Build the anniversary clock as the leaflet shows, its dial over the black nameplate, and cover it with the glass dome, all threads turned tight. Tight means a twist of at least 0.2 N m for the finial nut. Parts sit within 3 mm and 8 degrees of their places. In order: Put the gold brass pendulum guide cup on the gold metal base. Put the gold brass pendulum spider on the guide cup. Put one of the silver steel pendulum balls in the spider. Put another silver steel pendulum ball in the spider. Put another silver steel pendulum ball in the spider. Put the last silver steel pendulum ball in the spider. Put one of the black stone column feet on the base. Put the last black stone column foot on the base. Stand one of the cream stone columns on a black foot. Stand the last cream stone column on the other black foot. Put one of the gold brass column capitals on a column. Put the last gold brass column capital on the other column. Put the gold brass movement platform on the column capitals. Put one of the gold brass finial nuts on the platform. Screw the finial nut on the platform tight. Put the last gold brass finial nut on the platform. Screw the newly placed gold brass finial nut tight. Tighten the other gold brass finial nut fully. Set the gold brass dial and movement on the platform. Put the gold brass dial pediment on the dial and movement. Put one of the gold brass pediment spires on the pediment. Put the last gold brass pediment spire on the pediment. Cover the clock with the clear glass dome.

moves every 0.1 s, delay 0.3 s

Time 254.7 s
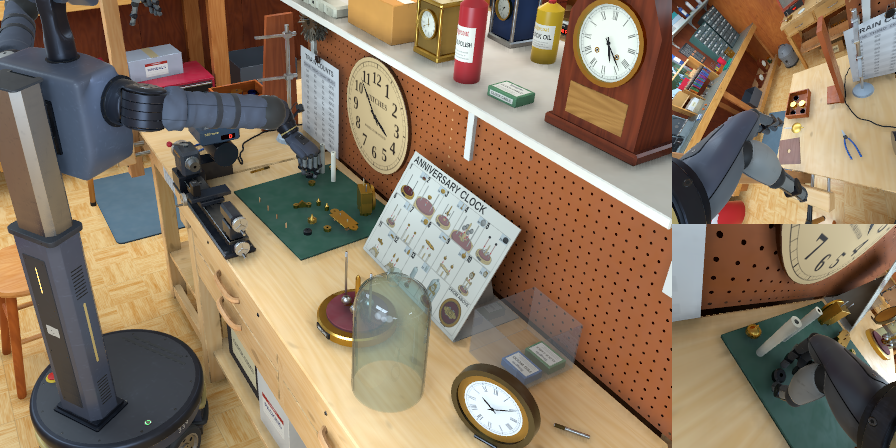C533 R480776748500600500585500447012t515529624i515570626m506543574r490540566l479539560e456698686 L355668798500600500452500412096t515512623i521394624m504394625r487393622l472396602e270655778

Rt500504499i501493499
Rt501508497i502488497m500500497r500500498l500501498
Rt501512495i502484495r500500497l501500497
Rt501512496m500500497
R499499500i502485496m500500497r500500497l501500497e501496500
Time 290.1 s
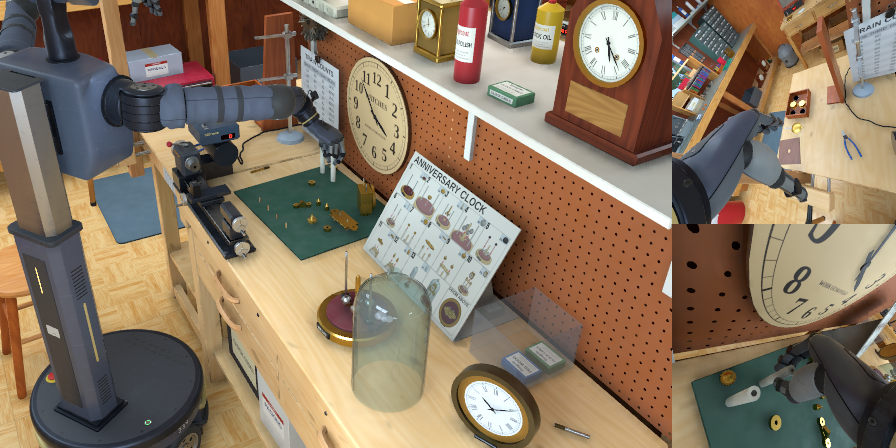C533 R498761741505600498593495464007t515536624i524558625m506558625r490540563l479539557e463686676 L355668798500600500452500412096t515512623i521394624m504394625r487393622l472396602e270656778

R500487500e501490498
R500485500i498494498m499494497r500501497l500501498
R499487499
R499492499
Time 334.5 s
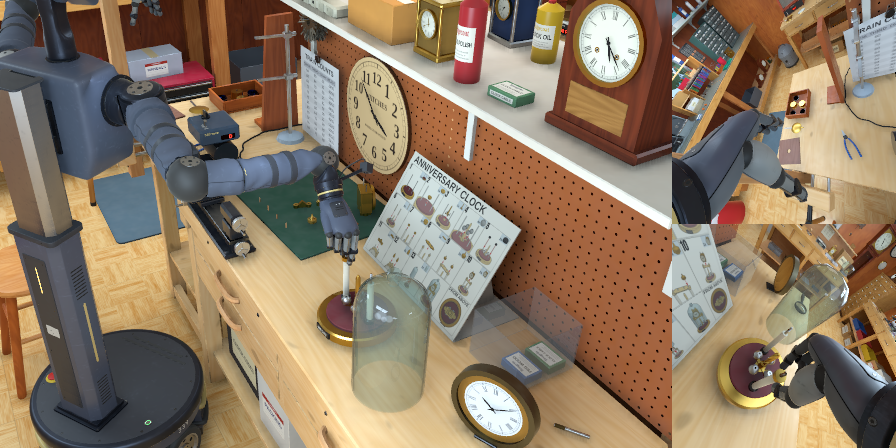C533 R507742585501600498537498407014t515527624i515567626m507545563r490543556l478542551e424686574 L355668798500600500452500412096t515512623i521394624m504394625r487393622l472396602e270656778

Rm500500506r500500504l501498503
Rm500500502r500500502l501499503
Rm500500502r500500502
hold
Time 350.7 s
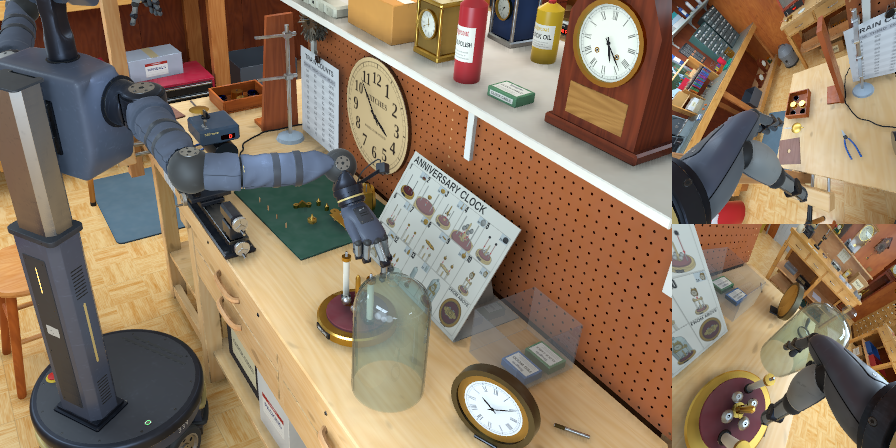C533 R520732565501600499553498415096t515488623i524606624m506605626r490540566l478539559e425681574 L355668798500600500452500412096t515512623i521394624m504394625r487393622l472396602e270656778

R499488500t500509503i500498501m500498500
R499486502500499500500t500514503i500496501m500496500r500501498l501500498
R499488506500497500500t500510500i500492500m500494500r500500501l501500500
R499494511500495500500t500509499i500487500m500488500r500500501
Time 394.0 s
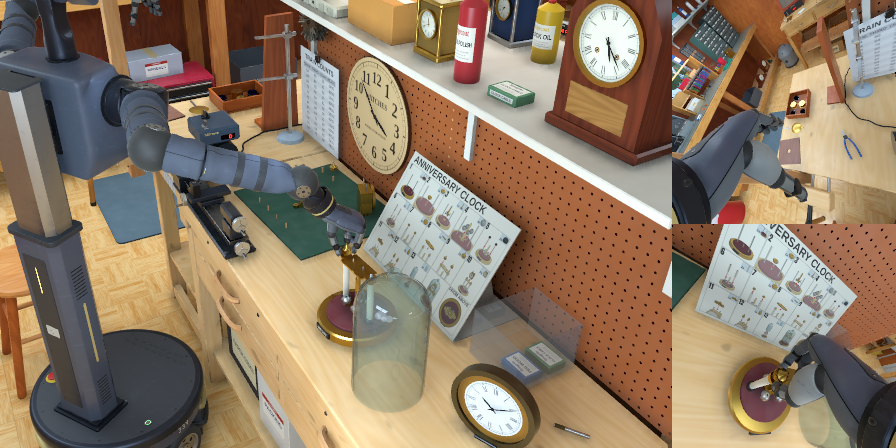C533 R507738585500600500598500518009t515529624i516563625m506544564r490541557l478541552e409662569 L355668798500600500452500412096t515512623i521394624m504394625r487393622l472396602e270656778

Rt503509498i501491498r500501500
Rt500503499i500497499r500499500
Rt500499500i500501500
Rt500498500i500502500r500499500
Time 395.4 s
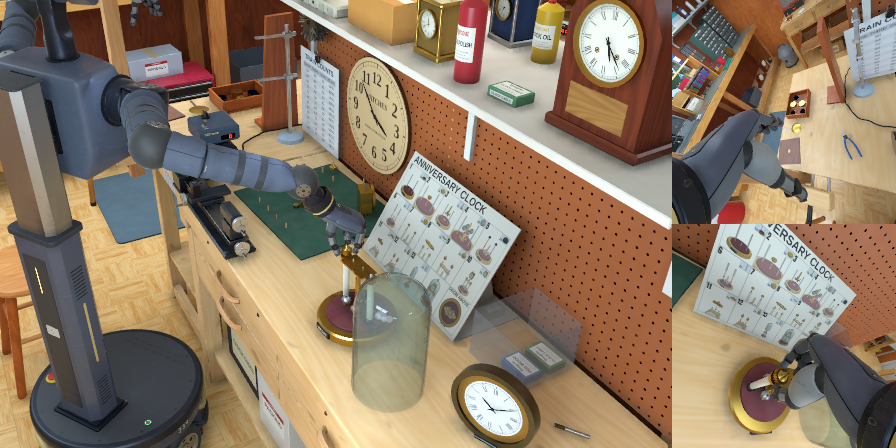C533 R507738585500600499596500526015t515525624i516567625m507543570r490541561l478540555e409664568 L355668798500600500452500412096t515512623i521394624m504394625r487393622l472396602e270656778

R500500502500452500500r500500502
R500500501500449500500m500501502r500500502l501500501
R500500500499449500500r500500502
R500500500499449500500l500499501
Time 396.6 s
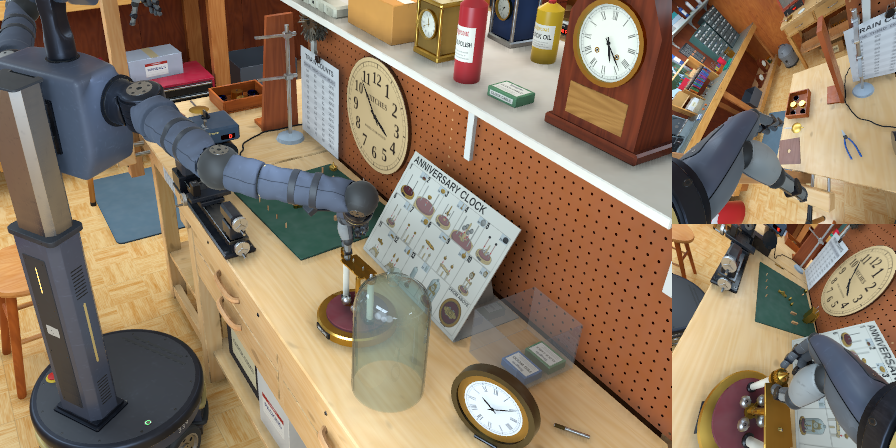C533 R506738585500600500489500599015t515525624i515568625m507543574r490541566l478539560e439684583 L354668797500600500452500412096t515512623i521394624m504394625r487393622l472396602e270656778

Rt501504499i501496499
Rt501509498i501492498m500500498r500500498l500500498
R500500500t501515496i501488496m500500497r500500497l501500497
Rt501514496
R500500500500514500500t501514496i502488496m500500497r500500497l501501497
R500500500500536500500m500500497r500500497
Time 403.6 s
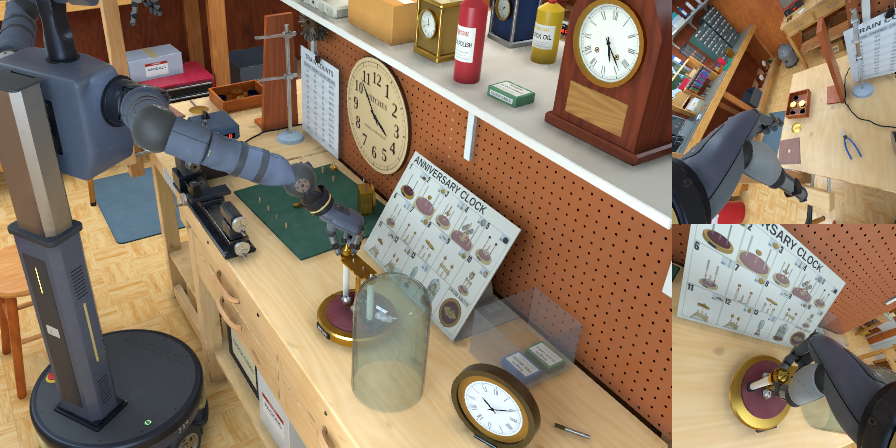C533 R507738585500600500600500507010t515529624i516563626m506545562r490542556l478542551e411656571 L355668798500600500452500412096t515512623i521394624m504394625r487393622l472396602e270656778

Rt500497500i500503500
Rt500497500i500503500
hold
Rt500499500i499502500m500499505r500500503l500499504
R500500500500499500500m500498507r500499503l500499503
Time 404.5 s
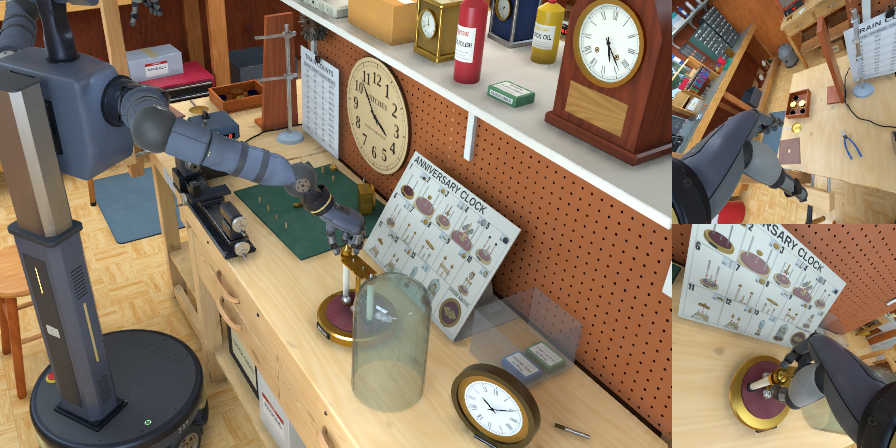C533 R507738585500600500600500510016t514525624i515568626m506543568r490541559l478541554e411656571 L355668798500600500452500412096t515512623i521394624m504394625r487393622l472396602e270656778

R500500501500461500500m500500502r500500502
R500500501500458500500l501499502
R500500501500457500500r500500502
R500500501499456500500
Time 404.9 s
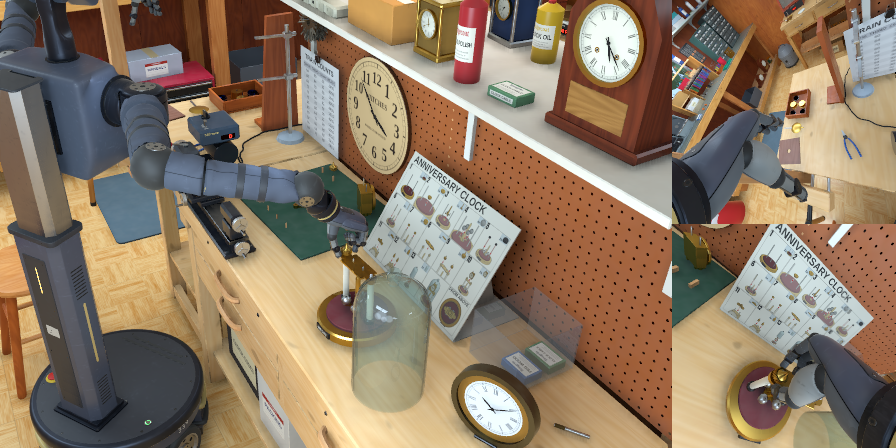C533 R507738585500600500580500560015t515525624i515569626m507543573r490541564l478540558e411679568 L355668797500600500452500412096t515512623i521394624m504394625r487393622l472396602e270656778

R499500500499456501500
R499500500499457501500
R500500500499458500500
R500500500499471500500
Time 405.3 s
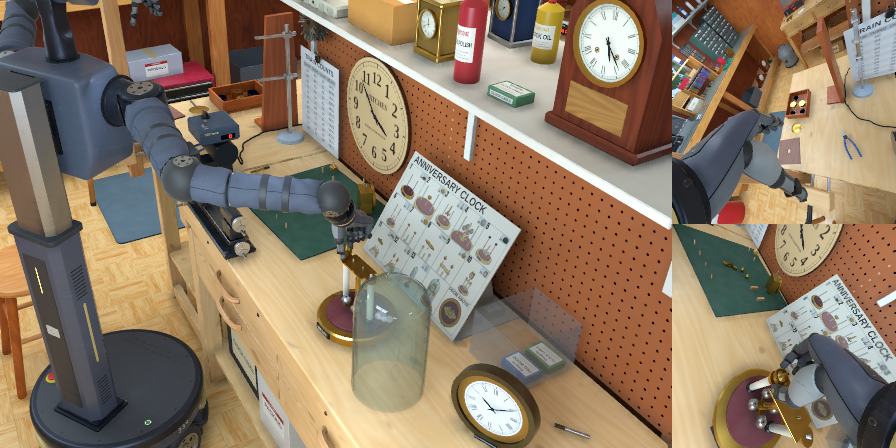C533 R507738586501600500526499596015t515525624i515569626m507543574r491541566l479539559e427685575 L355668798500600500452500412096t515512623i521394624m504394625r487393622l472396602e270656778

R500500500499489501500
hold
Rt501503500i500496500
Rt500506500i500494500
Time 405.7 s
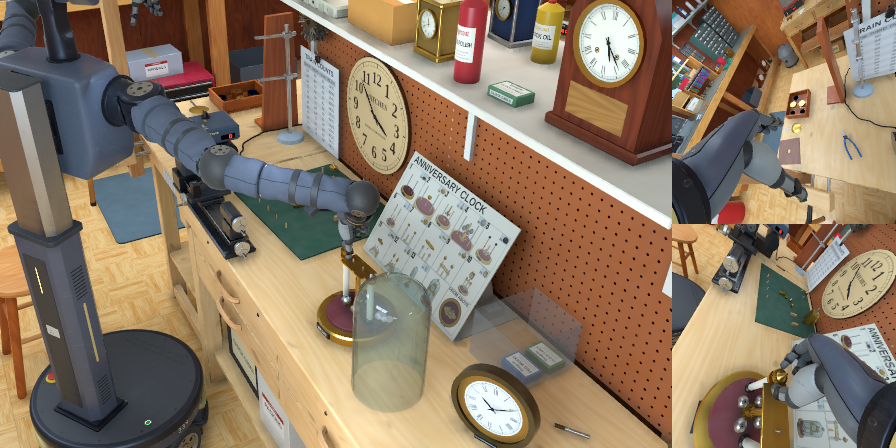C533 R507738586501600501485499599016t515525625i515569626m507543574r491541566l479539559e439684583 L355668798500600500452500412096t515512623i521394624m504394625r487393622l472396602e270656778

R500500500i500493500
Rt500500499i500493500
Rt500503499i500496499
Rt501509498i502492497m500500499r500500499l500500499
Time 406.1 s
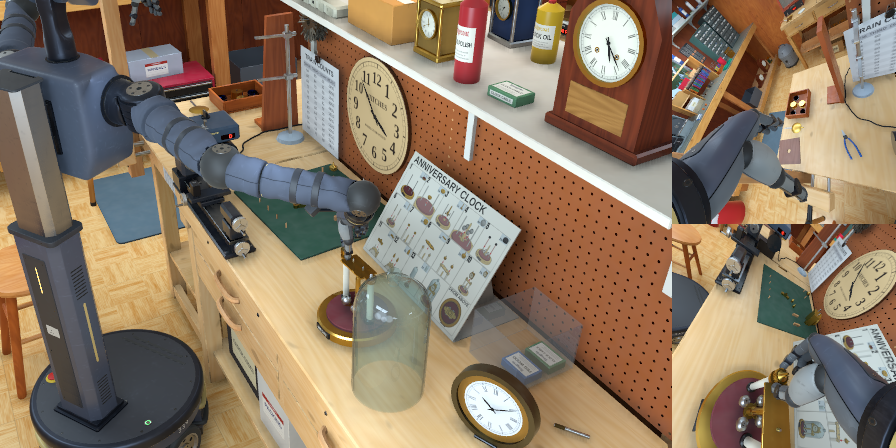C533 R507738586500600500485500599011t515528625i515565626m507543574r491541566l479539559e440684584 L355668798500600500452500412096t515512623i521394624m504394625r487393622l472396602e270656778

Rt501515497i502488496m500500497r499500497l500500497
Rt501516496i502487496l501500497
R500499500500501500500m500500497r500500497
R500500500500518500500m500500497r500500497l501501497
R500501500500540500500t501514496m500500497e457503469
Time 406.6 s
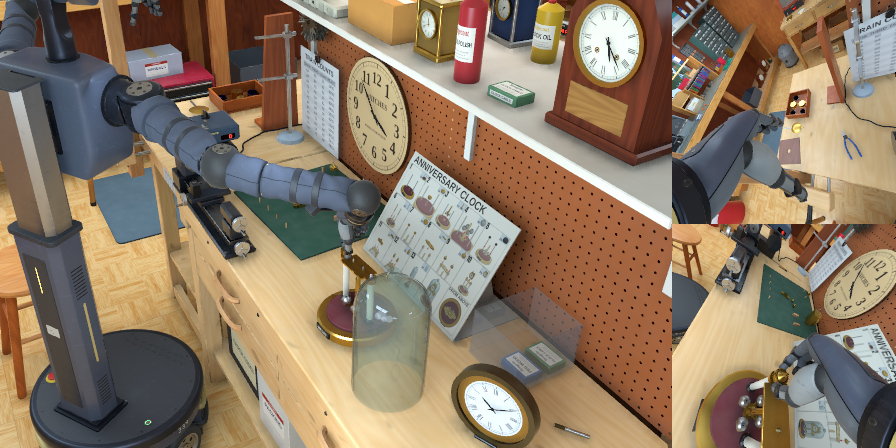C533 R507738586500600500485500599010t515528625i516563626m507544573r490541565l479539558e440684584 L355668798500600500452500412096t515512623i521394624m504394625r487393622l472396602e270656778

R499500499500551500500m500500497r500500497
R500500499500553499500m500500497r500500497l500500498
R500500499500551499500e454487478
R500500500500549499500t503513496i502486495m500500497r500501497l500500498
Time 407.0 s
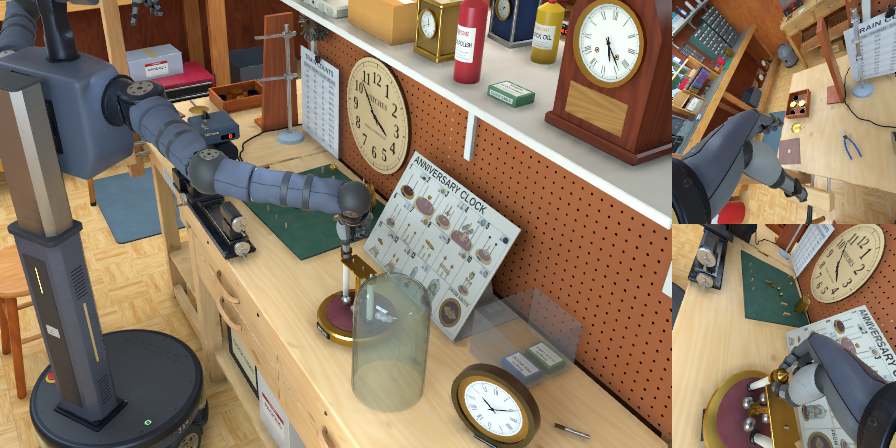C533 R507738586500600499515501599009t515529624i515563626m507544569r490540561l479540555e431684577 L355668798500600500452500412096t515512623i521394624m504394625r487393622l472396602e270656778

R500500500500543499500
R500500499500535499500m500500497l500501499
R500500499500531499500
R500499499500529499500m500501498r499501499l500501499e508449511
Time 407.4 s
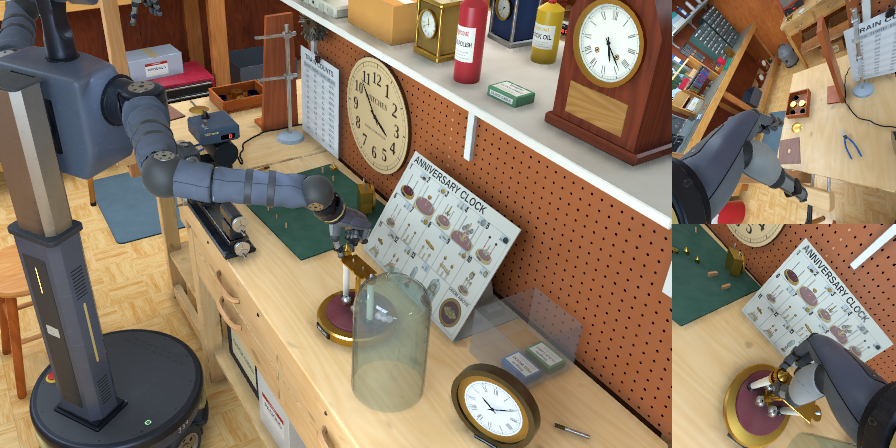C533 R507738586499600499584501554009t514529624i515563626m507544565r490541558l479540552e410675567 L355668798500600500452500412096t515512623i521394624m504394625r487393622l472396602e270656778

R500499500500519500500
R500500501500507500500
hold
hold
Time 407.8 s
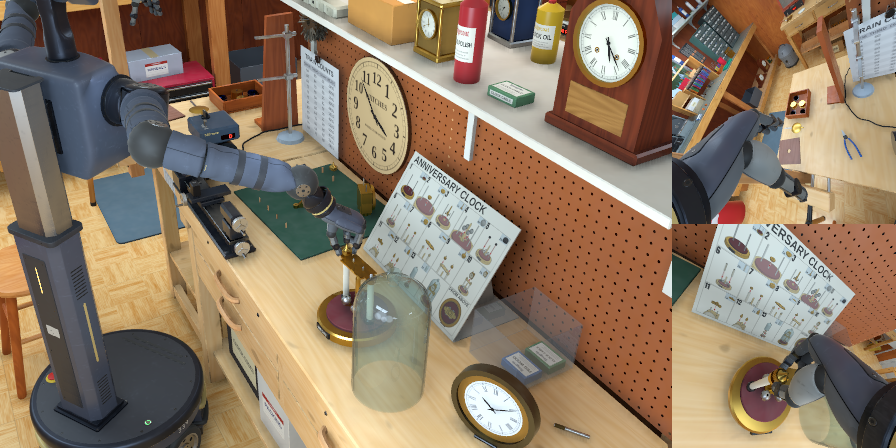C533 R507738585500600500599500515010t515529624i515563625m507544563r490541557l478541551e410660569 L355668798500600500452500412096t515512623i521394624m504394625r487393622l472396602e270656778

R499499500t502512497i502489497r500501499l500501500
Rt501505499i501495499
Rt500499500i500501500r500499500l500499500
Rt500498500i500502500r500499500l500499500
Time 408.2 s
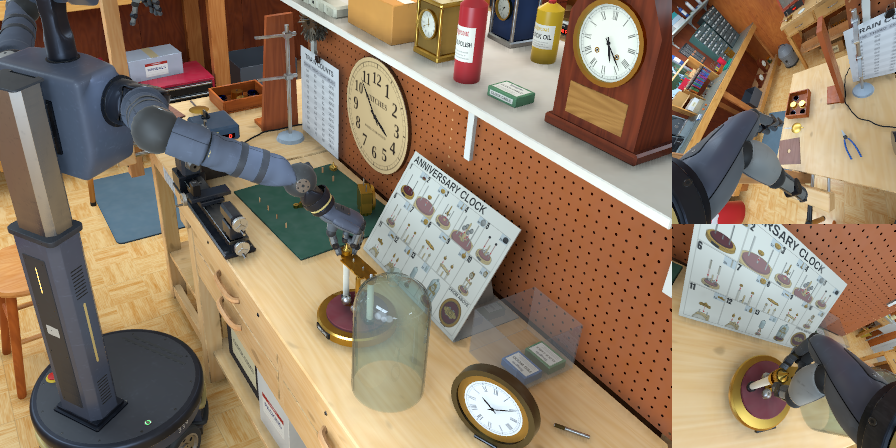C533 R507738585500600500600500509010t515529624i515562625m507545562r490542556l478541551e411656571 L355668797500600500452500412096t515512623i521394624m504394625r487393622l472396602e270656778

Rt500497500i500503500
Rt500497500
R500500500t500498500
Ri499502500m500499504r500500503l501500501
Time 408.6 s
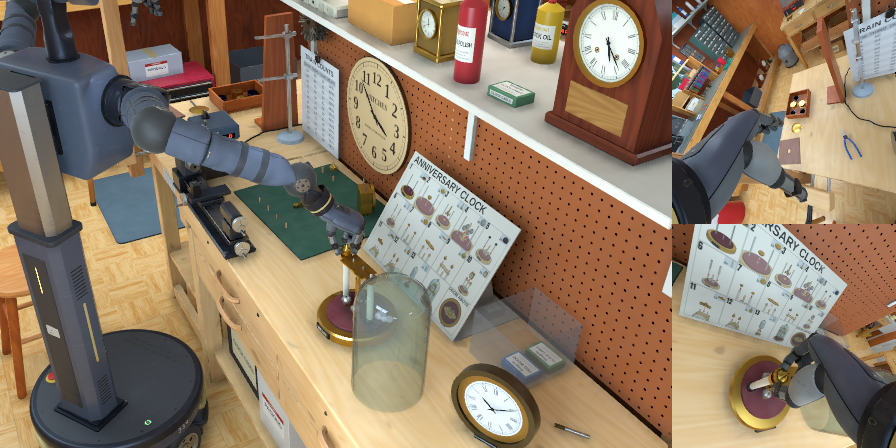C533 R507738585500600500600500509013t515527624i515565626m507545562r490542556l478541551e411656571 L355668798500600500452500412096t515512623i521394624m504394625r487393622l472396602e270656778

Ri500502500m500499506r500499503l501499505
R500500500500490500500t501500500r500499507l501499504e493524492
R500500500500478500500m499500504
R500500499500471500500l501498503
R500500499500466500500m500500502r500500502
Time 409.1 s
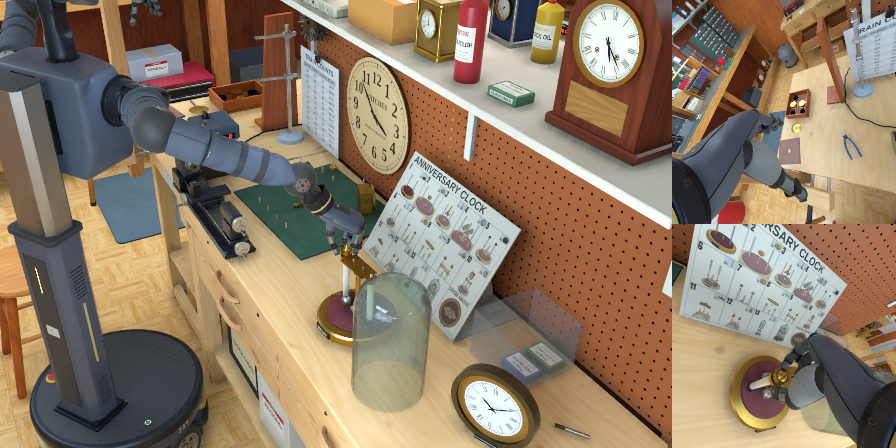C533 R507738585500600500600500509016t514525624i515568626m507544566r490541558l478540552e411656571 L355668798500600500452500412096t515512623i521394624m504394625r487393622l472396602e270656778

R500500501500461500500m500500502r500500502l501499503
R500500501500458500500m500500502r500500502
R500500501500457500500m500500502r500500502
R500500500499456501500m500500502l500501501
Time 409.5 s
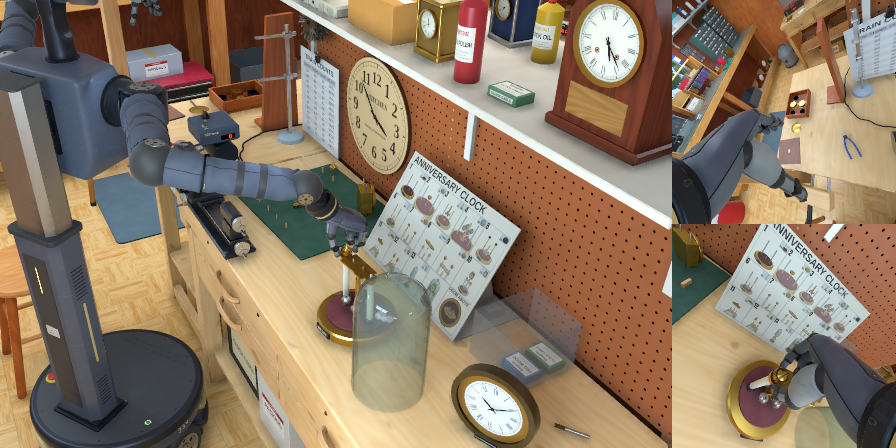C533 R507738585500600500588500548016t515525624i515569626m506544570r490540563l479538557e409675567 L355668797500600500452500412096t515512623i521394624m504394625r487393622l472396602e270656778

R500500500499456501500m500500502
R500500500499457500500m500500502
R499500500499458500500m500500502l500500501
R499500500499471501500
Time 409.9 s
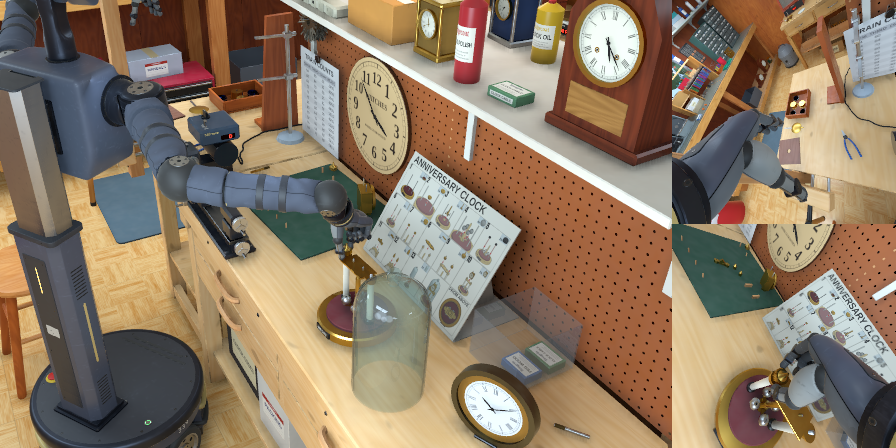C533 R507738586500600500540500591016t515525624i515569626m506543572r490540566l479538559e423685573 L355668798500600500452500412096t515512623i521394624m504394625r487393622l472396602e270656778

hold
R499500499499498501500
Rt500502500i500496499
Rt500504500i500494499
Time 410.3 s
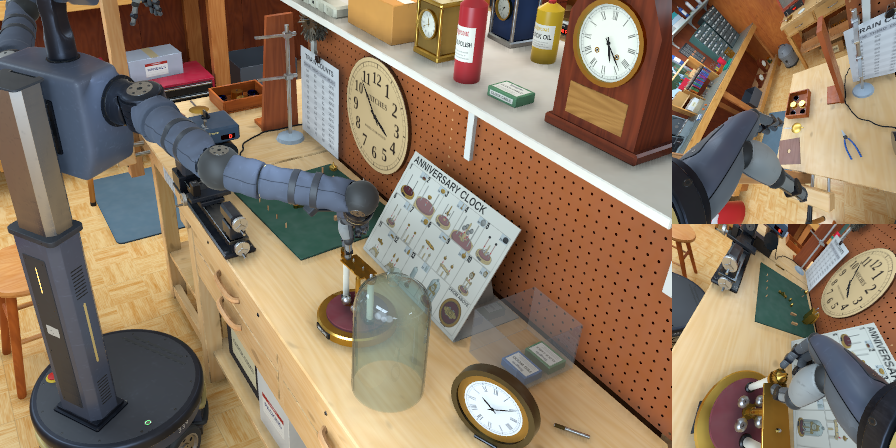C533 R507738586501600501485499599016t515525624i515569626m506543574r490540566l479539560e440684584 L355668798500600500452500412096t515512623i521394624m504394625r487393622l472396602e270656778

Rt500504500i500495500
Rt500504500i500497500
Rt500499500i500496500
Rt500504499i500497499
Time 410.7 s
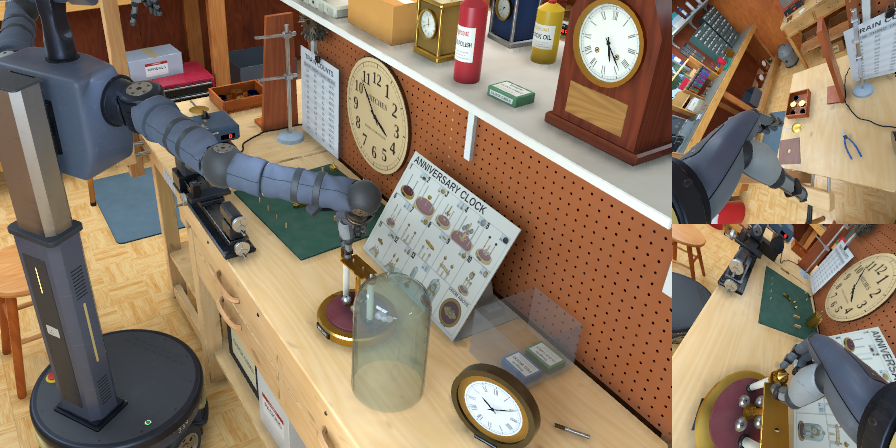C533 R506738586500600500483500598013t515526624i516566625m506543574r490540566l479539560e441684585 L355668797500600500452500412096t515512623i521394624m504394625r487393622l472396602e270656778

Rt500509498i501492498m500500497r500500497l500501498
Rt501514496i502489496l501500497
R500500500500502500500m500500497r500500497l501501497
R500500500500518500500t501514496i502488496m500500497r500500497l501501497
R500500500500539500500t500513497m500500497r500500497e457503469
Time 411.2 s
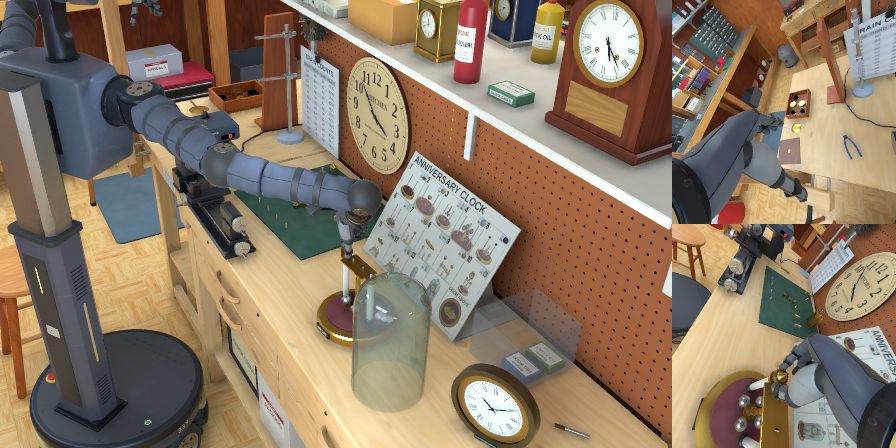C533 R507738586500600500483500599010t515528624i515563625m506543573r490540565l478539559e441684585 L355668798500600500452500412096t515512623i521394624m504394625r487393622l472396602e270656778

R499500499500551500500i501489497m500500497r500500497l500500498
R500500499500553499500t501513497m500500497r500500497l500500498
R500500499500551499500
R500500500500549499500t503512497i501487496m500500497r500501497l500501498e462476484
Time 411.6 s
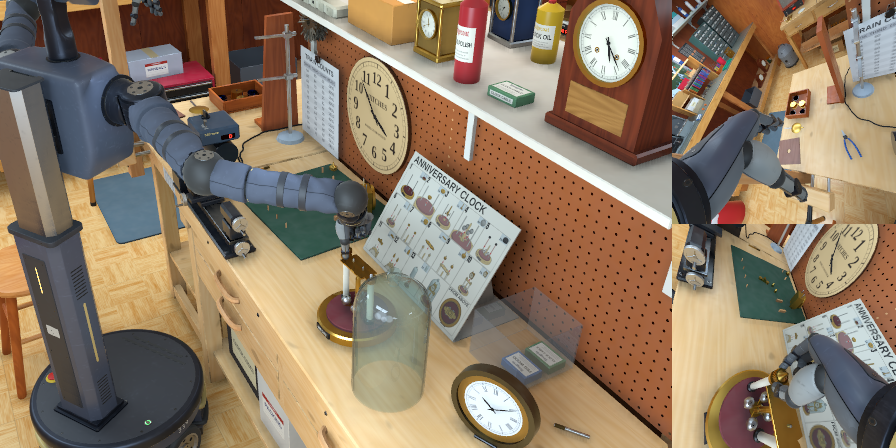C533 R507738586499600499522501598009t514529624i516562625m507544569r490540561l479540555e432684578 L355668798500600500452500412096t515512623i521394624m504394625r487393622l472396602e270656778

R501500500500544499500
R500500499500536499500i502488496m500500497l500501498
R500500499500531499500
R500500499500529499500m500501498r500501499e505453509
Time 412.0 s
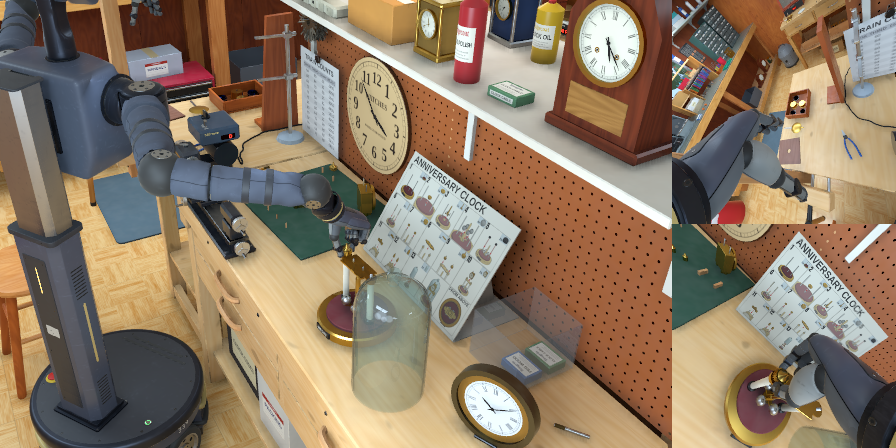C533 R507738586499600499583501555009t514529624i515563625m507544566r490541558l478541553e412679568 L355668798500600500452500412096t515512623i521394624m504394625r487393622l472396602e270656778

R500500500501518500500
R500500500501507500500
Rt503512497r499501499
hold
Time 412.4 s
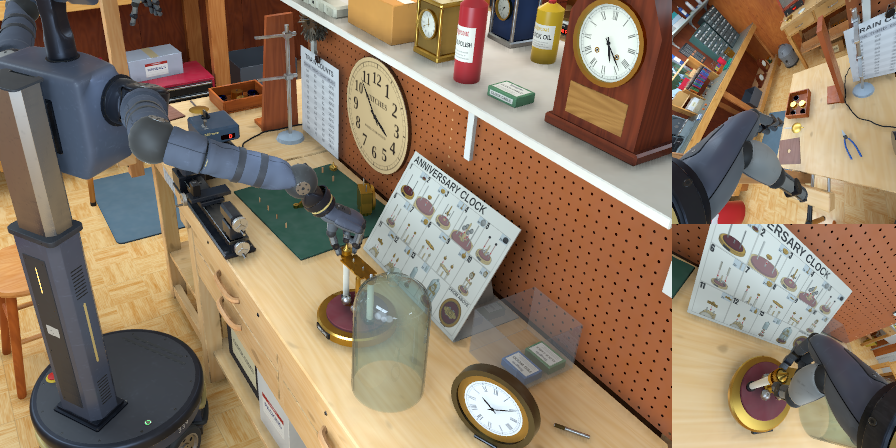C533 R507738585500600499599500514010t515529624i516563625m507544563r490541557l478541551e410661569 L355668798500600500452500412096t515512623i521394624m504394625r487393622l472396602e270656778

Rt502510497i501490497
Rt500504499i500496499r501500500
Rt499499500i500501500
Rt499498500i500502500
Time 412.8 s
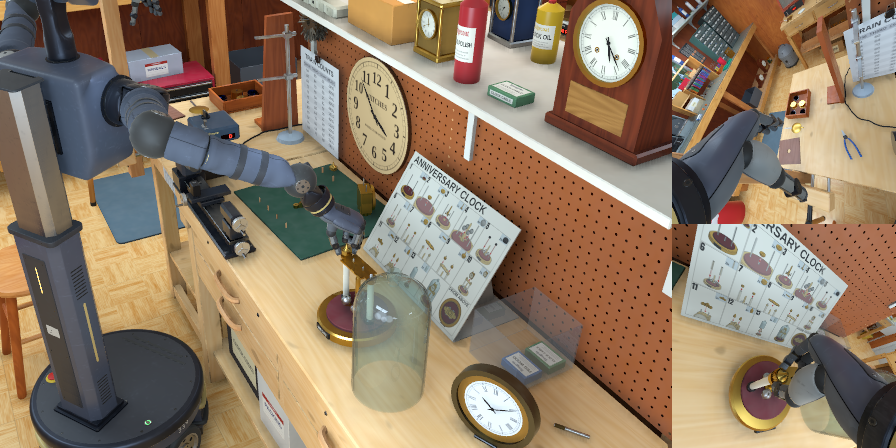C533 R507738585500600500599500510010t515529624i516563625m507545563r490542556l478542551e411658570 L355668797500600500452500412096t515512623i521394624m504394625r487393622l472396602e270656778

Rt500498500i501503500
Rt500498500i500502500
R500500500500498500500
R500500500500488500500i499501500m500499505r499499504l501498502
R499500500500477500500i499501500m500498507l500498505
R499500500500472500500i499502500m500498508r499499507l500499504
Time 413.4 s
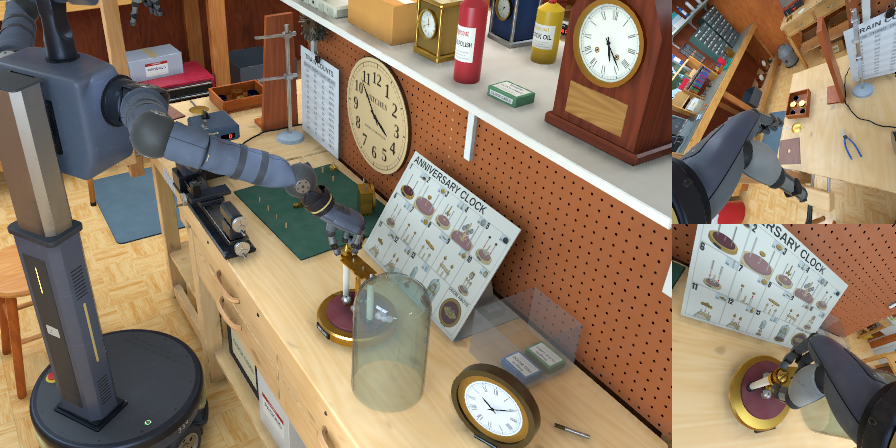C533 R507738585500600500599500511015t515526624i516566625m507545563r491542556l478542551e411658570 L355668798500600500452500412096t515512623i521394624m504394625r487393622l472396602e270656778

R500500500500467500500m500500505r500499505l500499503
R501500501500459500500m499501504r500499505l500500502
R500500501500454500500m500500502r500500502
R500500501500451500500m500500502r500500502l501500502
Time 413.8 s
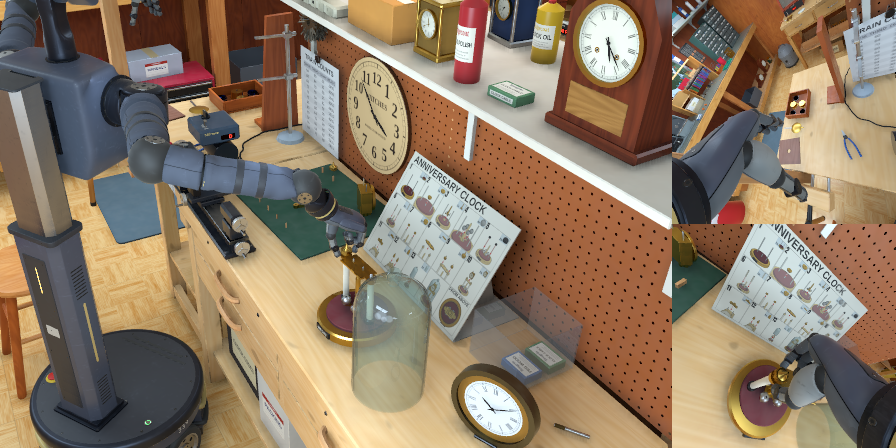C533 R507738585500600500590500544015t515525624i515568625m507542570r490541562l478540555e408671567 L355668797500600500452500412096t515512623i521394624m504394625r487393622l472396602e270656778

R500500500499450500500m500501502l501500502
R500500500499449500500
R500500501499457501500l500500502
R500499501499477501500l500500501
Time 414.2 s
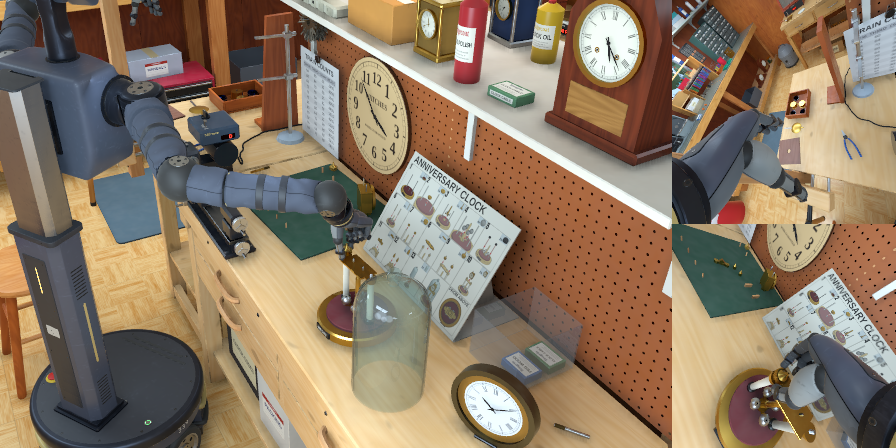C533 R507738586501600500540499592016t515525624i515569625m507543573r490540565l478539558e420684571 L355668798500600500452500412096t515512623i521394624m504394625r487393622l472396602e270656778

R499499500499493501500
hold
Rt500505500i500496500
hold
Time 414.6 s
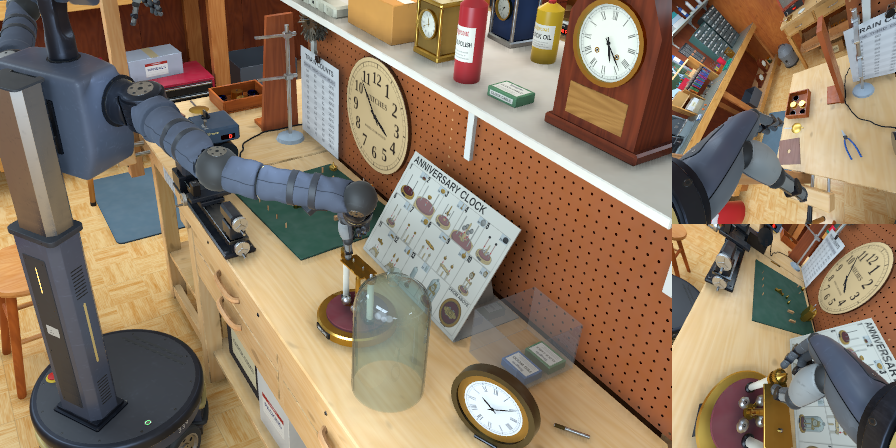C533 R507738586501600501491499600016t515525624i515569625m506544574r490540566l479539560e438684582 L355668798500600500452500412096t515512623i521394624m504394625r487393622l472396602e270656778

Rt500505500i500496500
Rt500499500i500495500
hold
Rt500501500i500499500
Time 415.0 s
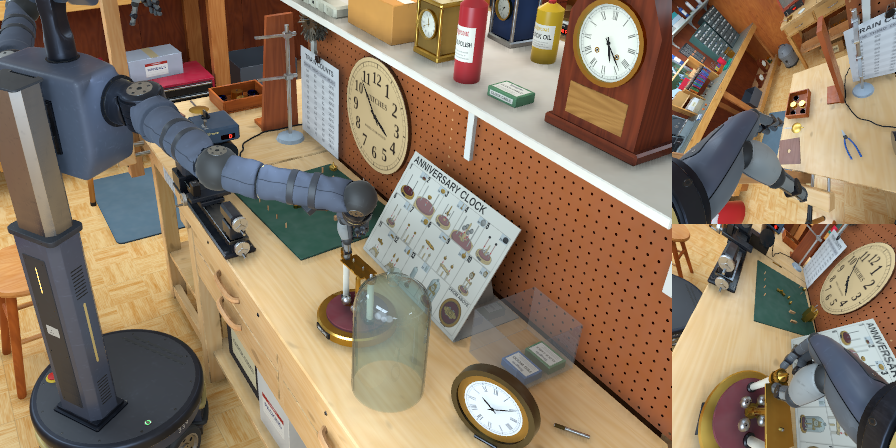C533 R506738586500600500491500600012t515528625i515565625m506544575r490540566l479539560e438684582 L355668798500600500452500412096t515512623i521394624m504394625r487393622l472396602e270656778

Rt501508499i501496499m500500499
Rt501513497i501492497m500500497r500500497l500500497
Rt502516495i502489496l501500497
Rt501514496m500500497r500500497
R500500500500509500500t501514496i502488496m500500497r500500497l501501498
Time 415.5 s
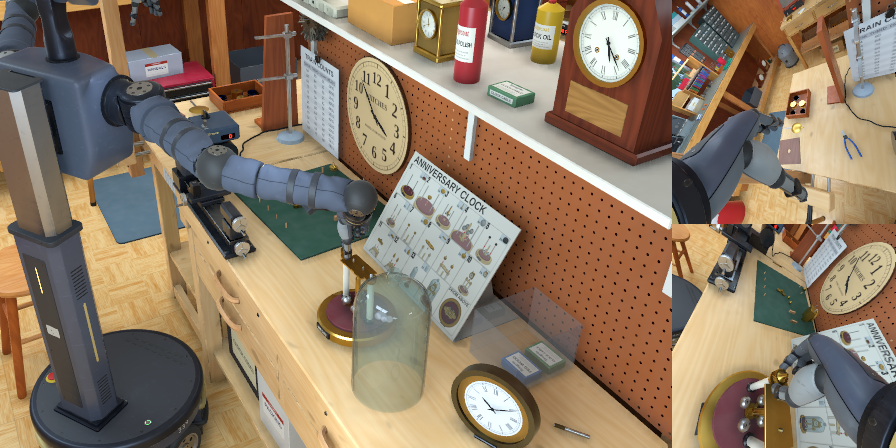C533 R506738586500600500491500600011t515527625i515563625m506544574r490540566l479539559e438684582 L355668798500600500452500412096t515512623i521394624m504394625r487393622l472396602e270656778

R500500500500529500500m500500497l501501498e468500478
R500500500500546500500m500500497r500500497l500500498
R500500499500553499500i501488497m500500497r500500497l500500498
R500500499500553499500
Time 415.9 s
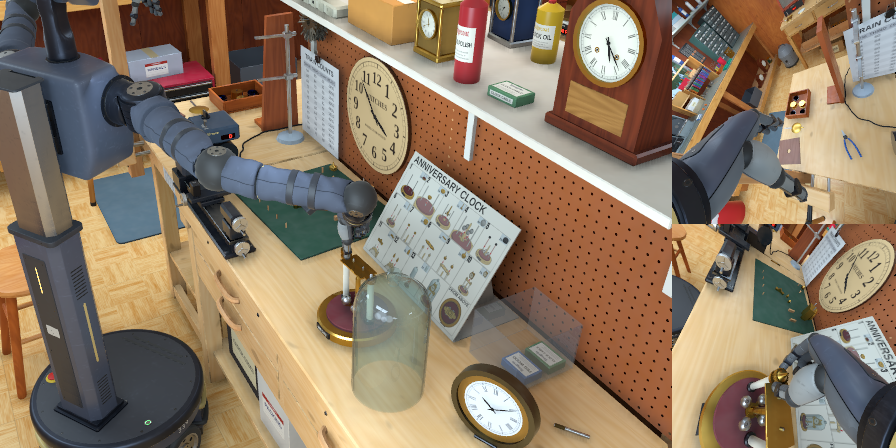C533 R507738586500600500503500600009t515529624i516563625m506544570r490540562l479540556e432684578 L355668798500600500452500412096t515512623i521394624m504394625r487393622l472396602e270656778

R500500500500549499500m500500497r500501497l500501498e462476483
R501500500500545499500
R500499499500538499500t503514496m500500497l500501498
R500500499500531499500
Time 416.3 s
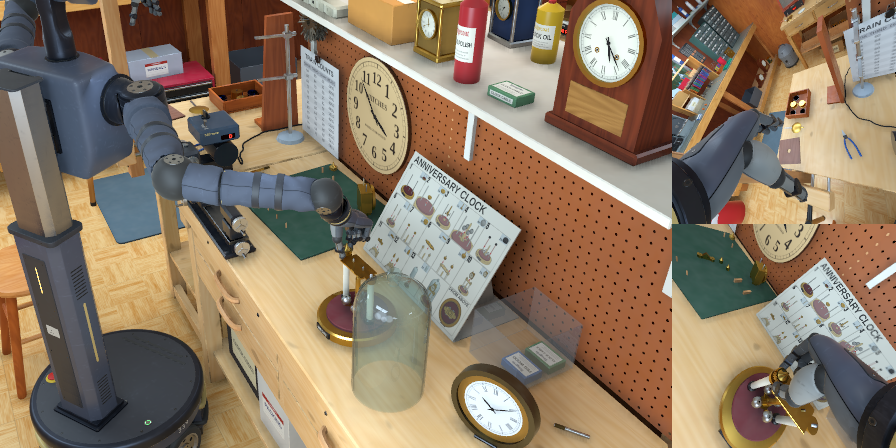C533 R507738585499600499565501576009t514529624i515563625m507544567r490540559l479540554e416682569 L354668797500600500452500412096t515512623i521394624m504394625r487393622l472396602e270656778

R501500499500528500500i502487496m500501498r500501499l500501499
R500499500500525500500
R500500500501516499500
Rt501513497r499501499
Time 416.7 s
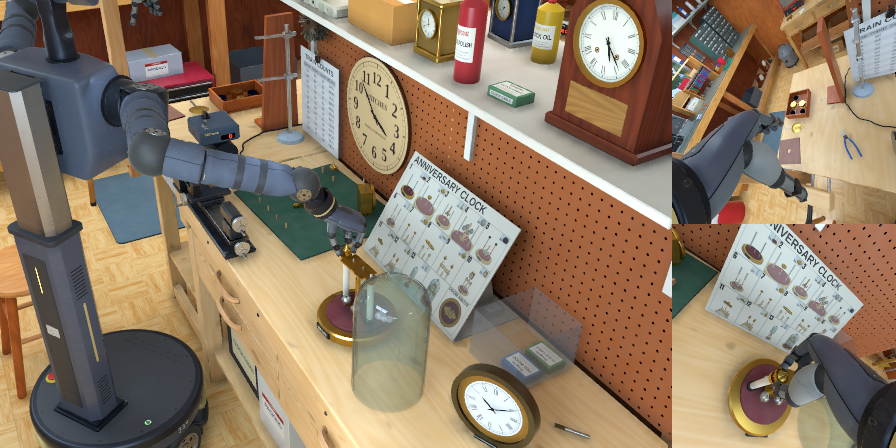C533 R507738585500600499596500527009t515529624i515563625m507544564r490541557l478541552e409665568 L355668798500600500452500412096t515512623i521394624m504394625r487393622l472396602e270656778

hold
hold
R500500500t501511497i502490497r500501500
Rt500504499i500496499
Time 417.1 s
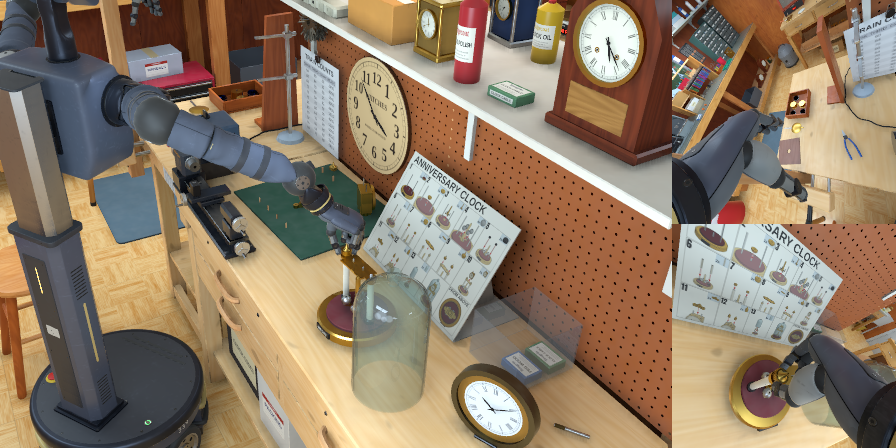C533 R507738585500600500600500503010t515529624i515563625m507545563r490542556l478542551e413652572 L355668798500600500452500412096t515512623i521394624m504394625r487393622l472396602e270656778

Rt500499500i500501500r500499500
Rt500498500i499502500r500499500
Rt500497500i500503500
Ri500503500
Rt500498500
Rt500499500m500499505r500500503l501498502
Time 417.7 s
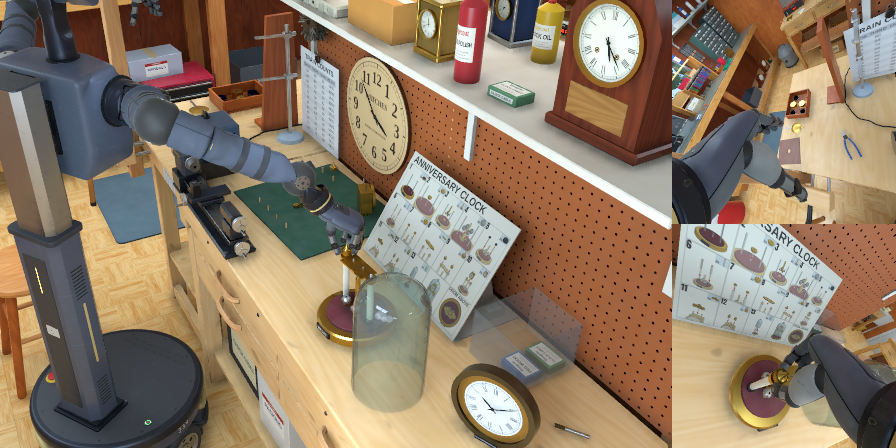C533 R507738585500600500600500503013t515527625i515565625m507545563r490542556l478542551e413652572 L355668798500600500452500412096t515512623i521394624m504394625r487393622l472396602e270656778

R500500500500499500500i500501500m500500506r500499504l500499502
R500500500500490500500m500500506r500499507l501498506e492520491
R500500500499480501500m499501504r500499506l500499504
R500500499500474501500
